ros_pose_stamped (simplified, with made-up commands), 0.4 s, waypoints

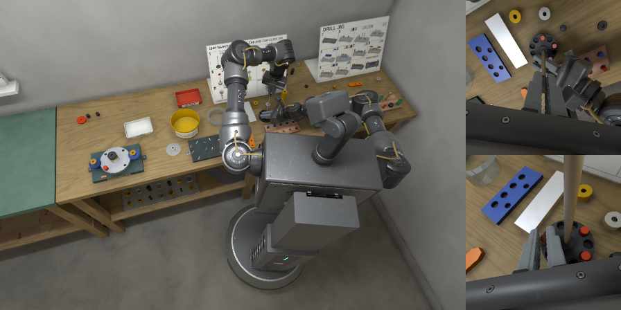R 553 121 50, 32 70 -64, 91 -42 0, 10. L 579 104 196, 0 0 -100, -33 -95 0, 7. Base. Camera -361 281 1244, 48 -1 -88, 7 -100 4
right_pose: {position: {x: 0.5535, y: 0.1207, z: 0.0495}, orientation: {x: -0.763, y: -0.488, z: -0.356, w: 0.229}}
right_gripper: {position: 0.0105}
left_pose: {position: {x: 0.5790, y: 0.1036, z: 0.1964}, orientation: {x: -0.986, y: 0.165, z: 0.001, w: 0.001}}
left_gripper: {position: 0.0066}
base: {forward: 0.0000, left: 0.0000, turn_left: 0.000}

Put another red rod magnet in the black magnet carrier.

right_pose: {position: {x: 0.5530, y: 0.1205, z: 0.0388}, orientation: {x: -0.763, y: -0.488, z: -0.357, w: 0.229}}
right_gripper: {position: 0.0084}
left_pose: {position: {x: 0.5788, y: 0.1034, z: 0.1972}, orientation: {x: -0.986, y: 0.165, z: 0.001, w: 0.001}}
left_gripper: {position: 0.0001}
